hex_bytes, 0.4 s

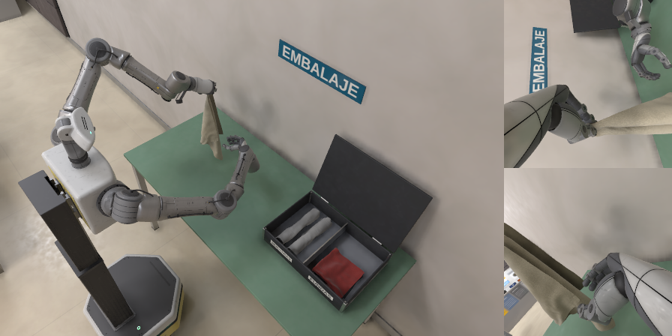R -102 1381 1418, -86 27 44, 46 1 89, 34, tips 15 26 134, 24 75 135, 7 76 135, -12 76 131. L -185 1110 1503, 9 64 76, -99 0 12, 0, tips 17 -42 135, 26 -52 135, 8 -52 135, -11 -52 131. Base. Camera 1603, 2 75 67, 100 -2 0

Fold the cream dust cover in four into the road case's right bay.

8348B085A8D081E7AEAC98008008008008008008008008008008008007FE8087FB9637FC93AFFF800800800800800800800800800800800800800800800
